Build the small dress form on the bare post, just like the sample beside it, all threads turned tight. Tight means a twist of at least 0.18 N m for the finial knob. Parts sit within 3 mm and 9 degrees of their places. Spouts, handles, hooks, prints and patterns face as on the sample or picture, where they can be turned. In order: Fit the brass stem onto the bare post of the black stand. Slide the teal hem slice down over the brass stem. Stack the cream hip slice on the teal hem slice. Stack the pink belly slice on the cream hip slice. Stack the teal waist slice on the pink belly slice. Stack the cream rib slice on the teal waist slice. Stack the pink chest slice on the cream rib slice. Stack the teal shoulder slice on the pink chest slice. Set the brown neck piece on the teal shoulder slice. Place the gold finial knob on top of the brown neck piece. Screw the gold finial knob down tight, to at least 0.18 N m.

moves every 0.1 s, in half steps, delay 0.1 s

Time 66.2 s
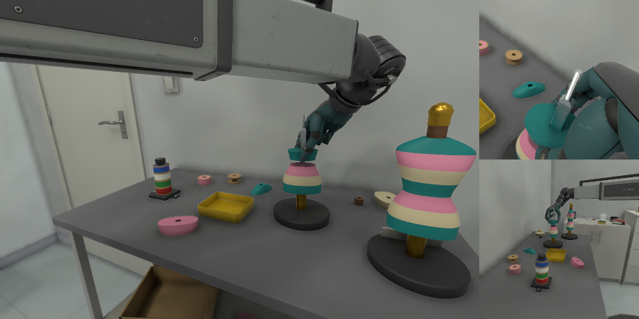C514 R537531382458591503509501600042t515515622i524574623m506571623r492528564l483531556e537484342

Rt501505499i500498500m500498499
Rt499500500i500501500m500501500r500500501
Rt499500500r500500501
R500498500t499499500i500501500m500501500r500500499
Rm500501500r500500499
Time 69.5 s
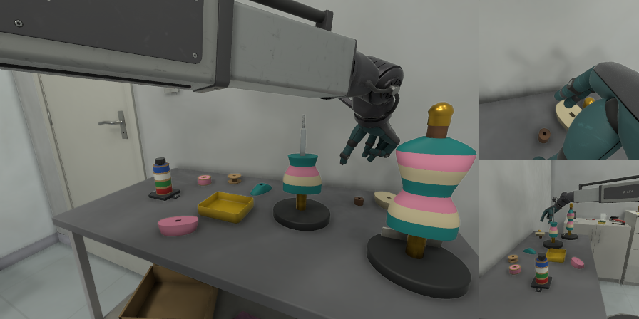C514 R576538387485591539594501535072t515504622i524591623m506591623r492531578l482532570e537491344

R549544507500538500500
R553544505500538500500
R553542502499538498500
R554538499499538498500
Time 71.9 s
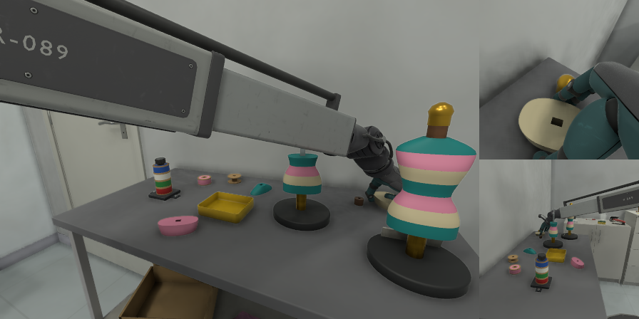C514 R600568391508591541598501479061t515510622i524586623m506585623r492531578l482532570e548516361

Rt500502500i500504500m500495500
Rt500503500m500495500
Rt500504500m500499500
Rt500504499i500499500m500497499r500500499
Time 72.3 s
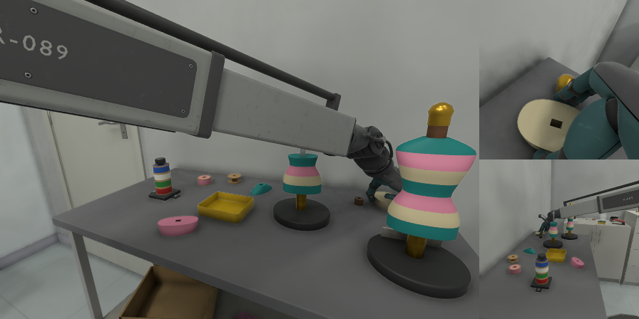C514 R600568391508591541598501479059t515511622i524589623m506581623r492531578l482532570e548516361

Rt500511499i499495501m500494499r500499496l501499497
Rt501517497i499491501m500489498l502499496
Rr500499496
Rt500516497i500494500m500487497r500499496l502500496
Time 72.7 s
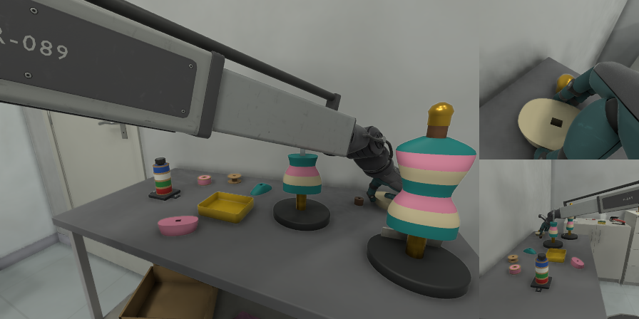C514 R600568391508591541598501479054t516514622i523585623m506582623r492531575l483531567e548516361

Ri500495500r500499496l501499496
Rr500499496l501499496
Rr500499496l501499496
R501494502i500497500r500499496l501500497
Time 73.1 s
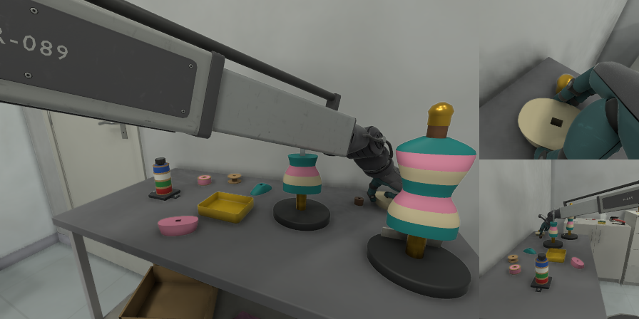C514 R600568391508591541598501479053t516514622i523583623m506581623r492529571l484530562e548516361

R500474500r500499496l500500497
R496454500500498500500r500499496
R487444501500486500500
R475444502500474500500r500500497l500501499
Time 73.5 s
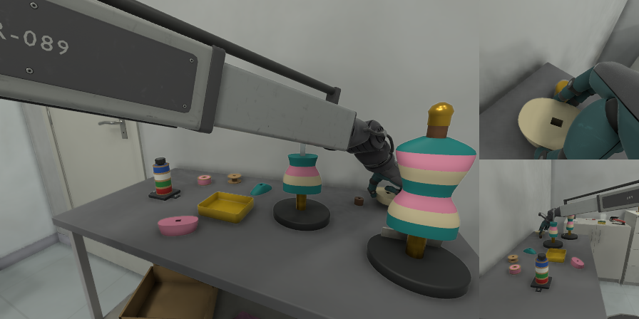C514 R600562391507591541598501480053t516514622i523583623m506581623r492528567l483530558e547510360

R465444501499466498500
R458444501499462498500
R454444498500460500500r499501497l501500500
R453440497501460502500
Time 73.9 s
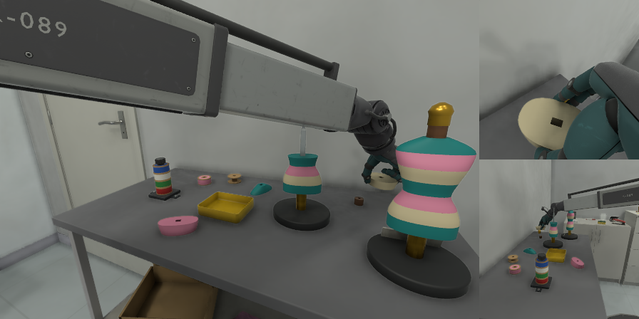C514 R592550391498591541600500505053t516514622i523583623m506581623r492528565l483531557e543499353

R450436496501460502500
R447432495500460500500
R445428492500460500500
R443424491501460502500
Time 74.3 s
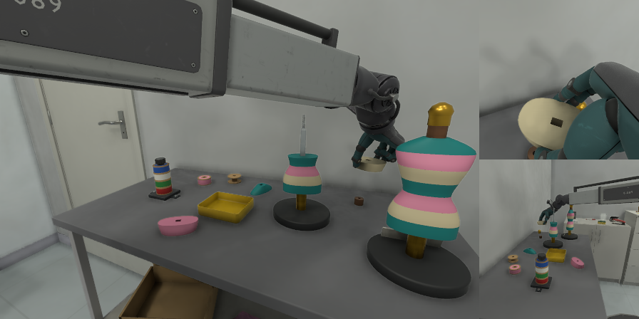C514 R581536390487591539594500533053t516514622i523583623m506581623r492529564l483531557e540487346

R443422491501460502500
R443424491501458502500
R446428489501458502500
R448432488501460502500
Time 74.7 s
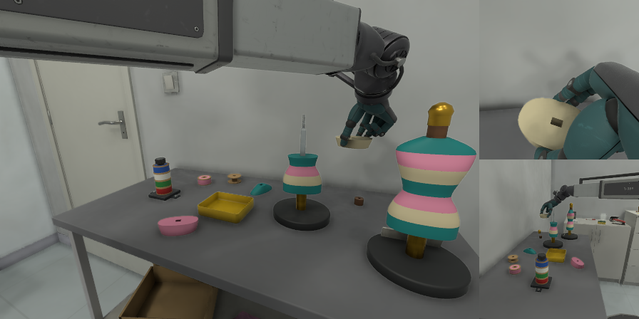C514 R568520388476591534581499559053t516514622i523583623m506581623r492529564l483531557e537474340

R450436489501460502500
R452444492501460502500
R458450493498460501500
R461456494498460501500
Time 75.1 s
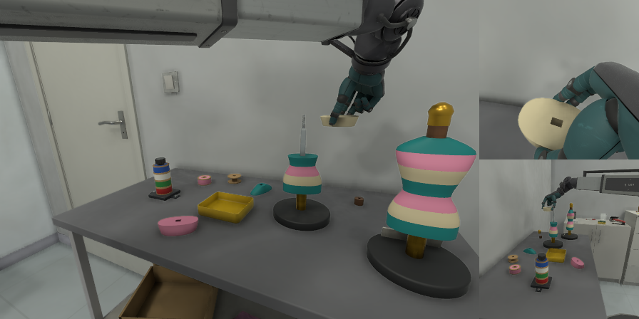C514 R558508385468591527561499579053t516514622i523583623m506581623r492529564l483531557e537464337

R464462495499460503500
R466470495499462503500
R475478497499470503500
R483488499499478503500
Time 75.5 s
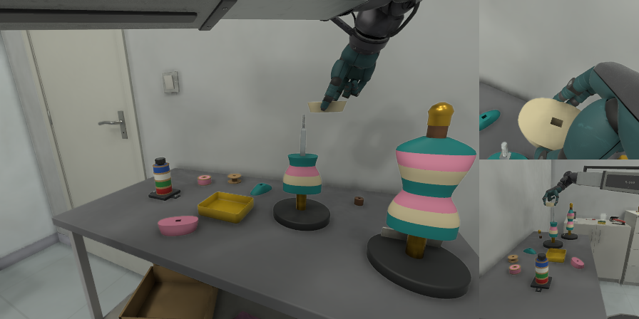C514 R550500383462591516537499593053t516514622i523583623m506581623r492529564l483531557e539458338

R491494501
hold
hold
R497502499500498500500
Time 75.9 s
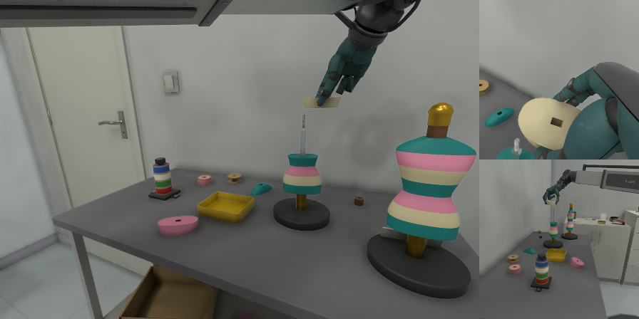C514 R548499383460591514531499595053t516514622i523583623m506581623r492529564l483531557e540457339

R479502497
R461502494
R451504493497500499500
R455506493
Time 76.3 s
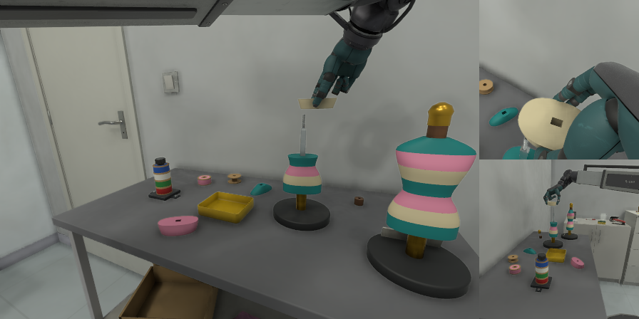C514 R543499382460591513530499595053t516514622i523583623m506581623r492529564l483531557e534458337

R471510495
R487514499
R498520501
R501526502
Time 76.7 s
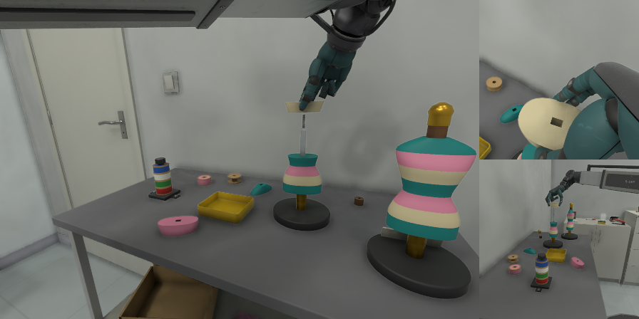C514 R537502381460591513530500595053t516514622i523583623m506581623r492529564l483531557e530460336

R501532502
R501534502
R501534502
R501538502
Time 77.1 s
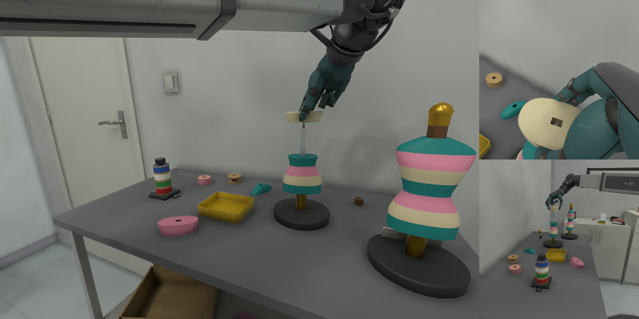C514 R537508381460591512530500595053t516514622i523583623m506581623r492529564l483531557e530466336

R501548502
R501558502t499516498m500488498
R501562502
R501558502
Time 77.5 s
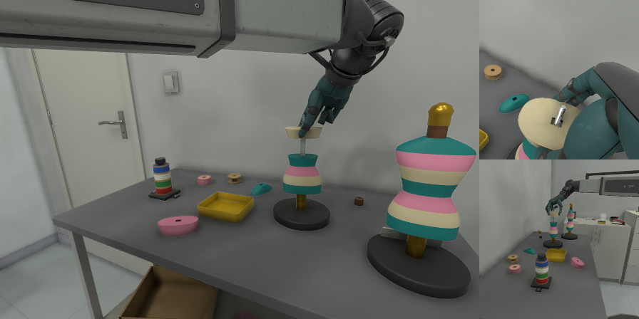C514 R537519381460591512530500595053t515514622i523583623m506581623r492529564l483531557e530476336

R501544502
R499528503t500512498i500498500m500491498r500500499
R499512503t500504499i500499500m500497499l501500500
Rt500499500i500501500m500501500r499500500l499500500
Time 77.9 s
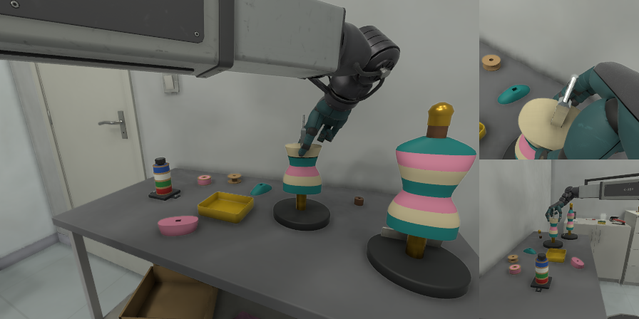C514 R537527381460591513530500595053t515514622i524583623m506581623r492529564l483531557e530481337

Rr499500500l499500500
R501498502t500499500i500501500m500501500r500501500l500500501
Rt500499500i500501500m500501500r501500500l501500500
Rt500497500i500503500m500503500
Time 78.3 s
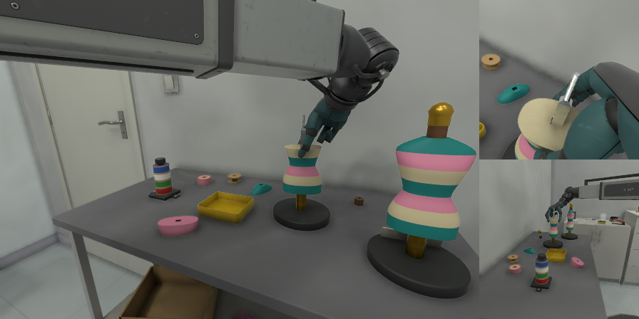C514 R537527381460591512530500595057t515511622i524585623m506583623r492529564l482531557e530481337

Rt500493500i500506499m500507500r500500503l500500502
Rr499499506l500501509
Rr499501509l500500507
Rt500499500r500501504
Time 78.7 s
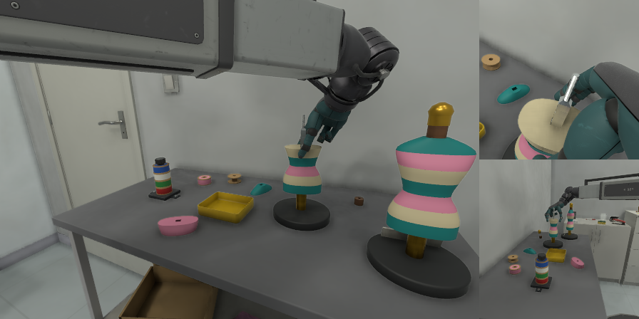C514 R537527381460591512530500595070t515505622i524591622m506590623r492529571l482531563e530481337

R504496500i500499501r500501503l500500505
R518484495r500501503
R534470490i500499500l500501504
R548456486r499501503
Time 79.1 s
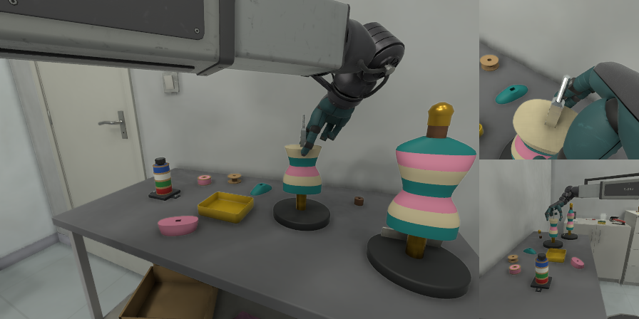C514 R541524380460591512530500595070t515505622i524590623m506590623r492530575l482531567e533478336

R541442493499496498500t500498500i500502500m500502500r499501503l500501502
R503430512500490496500t500494500i500506499m500506500l500501502
R456428532497484492500t500491500i500509498m500509500l500501502
R423446543498478489500t500489500i500510497m500511500
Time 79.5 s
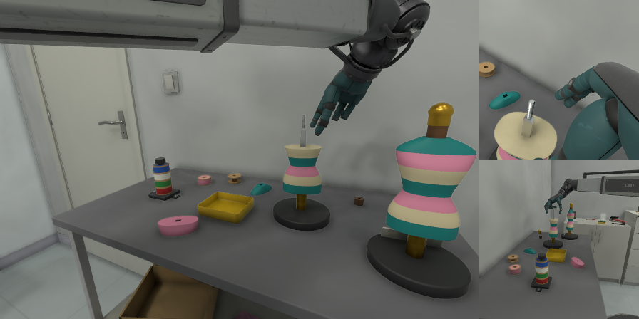C514 R542510381462592509524500597081t515499622i524595622m506596623r491531578l482532569e535466338

R406472545497474488500t500491500i500508498m500510500
R398502541500470488500m500506500
R399526535500468488500
R404546527500466488500
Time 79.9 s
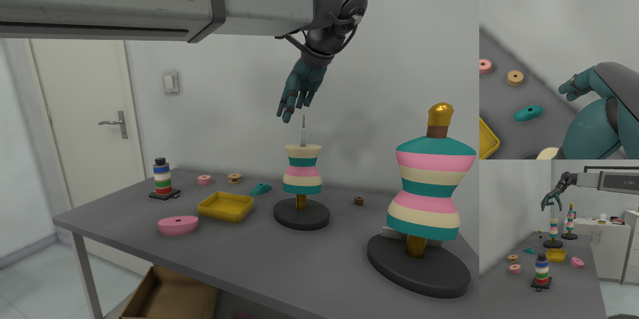C514 R522509389470595501503500600093t515490622i524603619m506605623r491531578l482532570e519464347

R408558520501464490500i500501500
R415566511501464490500
R422566507502464492500
R427566504502464492500
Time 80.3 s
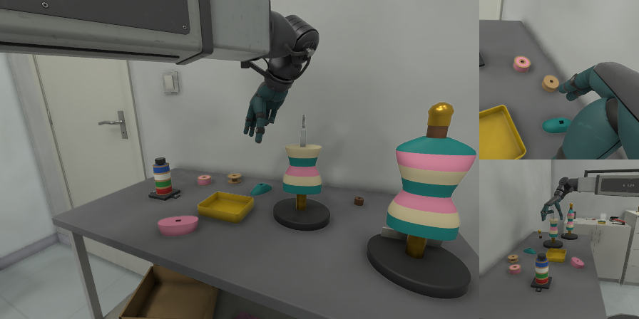C514 R504522392478598495477500597093t515490622i524603619m506605623r491531578l482532570e505473352

R432564500503464493500
R436562496503464493500
R439558493503462493500
R445554492503462493500
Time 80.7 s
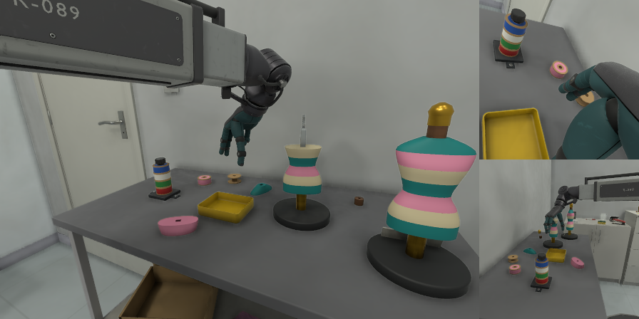C514 R490535391486599493452500588093t515490622i524603619m506605623r491531578l482532570e496483355

R449550490504464495500
R450544489504464495500
R454540487504462495500
R458538486502462496500
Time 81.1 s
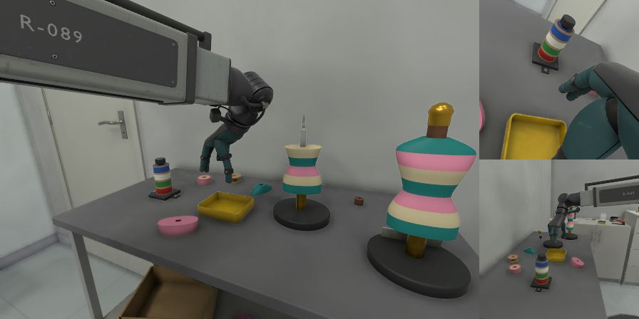C514 R480545388492599493430500572093t515490622i524603619m506605623r491531578l482532570e489491357

R460534485503464498500
R462528484503464498500
R463524483505462497500
R467520481505462497500
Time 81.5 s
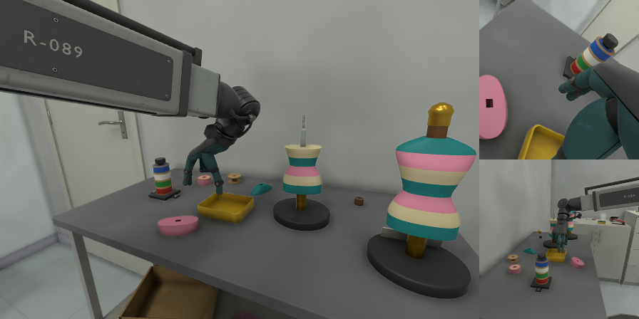C514 R471551384496600494414500551093t515490622i524603619m506605623r491531578l482532570e483496359

R468518480504464500500
R471512480503464501500
R473508479502462499500
R474504478503462498500
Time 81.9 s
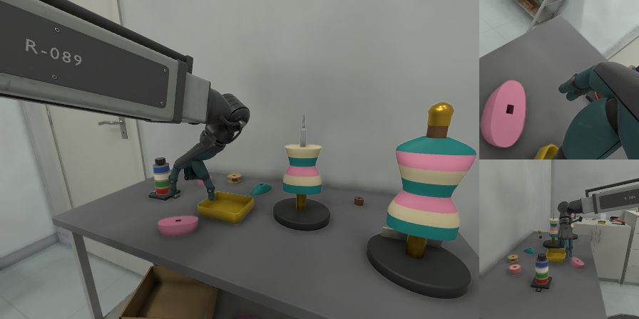C514 R465554380499600496403500525093t515490622i524603619m506605623r491531578l482532570e478498360

R477502479504464500500
R481498477503464501500
R482496478503466501500
R487498482503472501500
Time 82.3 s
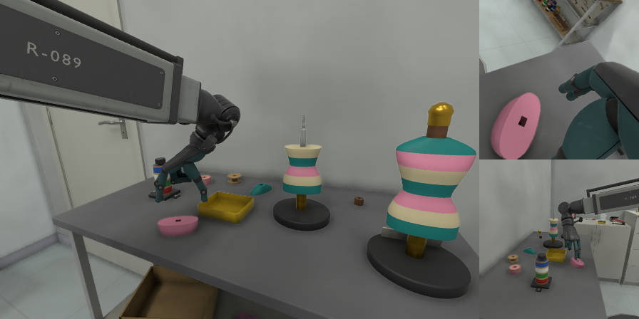C514 R460554375500600499400500499093t515490622i524603619m506605623r491531578l482532570e474497360

R494500487501482502500
R498502494
hold
hold
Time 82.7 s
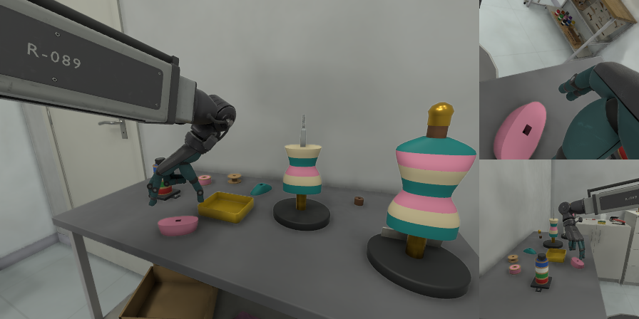C514 R459554373499600500400499491093t515490622i524603619m506605623r491531578l482532570e473497360

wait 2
R502516492499498498500
R504532483
R504546483500500500500
R504550488t500501500i500499501m500498500
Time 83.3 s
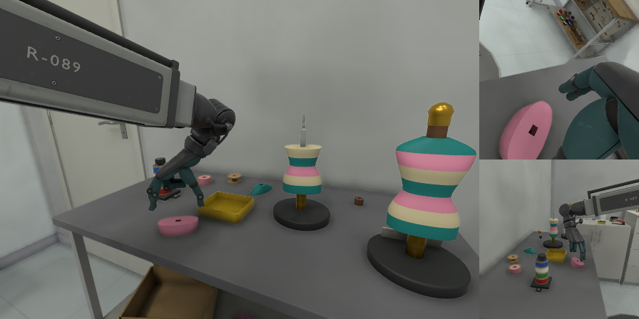C514 R459558371500600500400500491093t515490622i524603619m506605623r491531578l482532570e473502358

R503542493t500505500i500496502m500495500
R501528497
R500514500i500496502m500496500
Rt500501500i500499500m500499500
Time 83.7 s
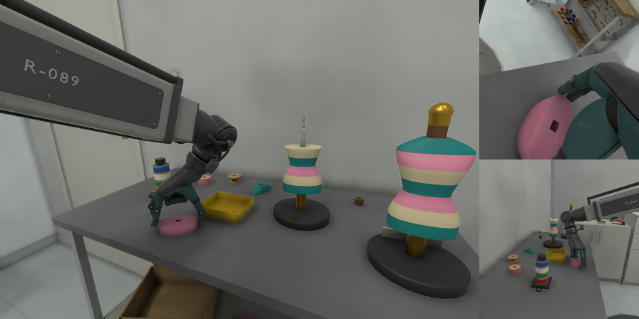C514 R460566370500600500400500491092t515494622i524600620m506601623r491531578l482532570e473507358

Rt500506501i500497501m500497500r500500498l501500500
Rt501513502i499494502m500494501r501499496l501499496
Rt501517502i499493502m500493501l502499496
Rr500499496l502499496
Rt500517501i499492502m500492500r500499496l502500496
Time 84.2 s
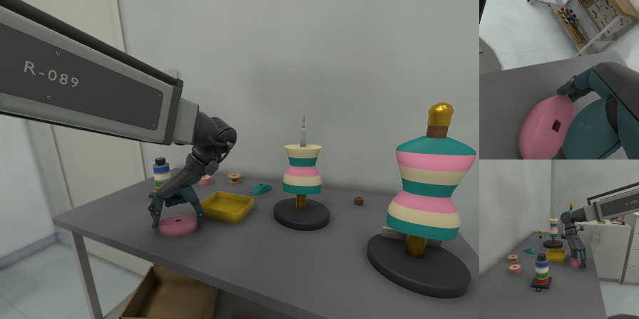C514 R460566370500600500400499491089t515495622i524599621m506600623r492530574l483531565e473507358

Rt500516501r500499496l501499496
Rr500499496l501499496
Rr500499496l500499496
hold
Ri499493502r500499496
Rr500499496l500501499
hold
Rr500500496l500501499
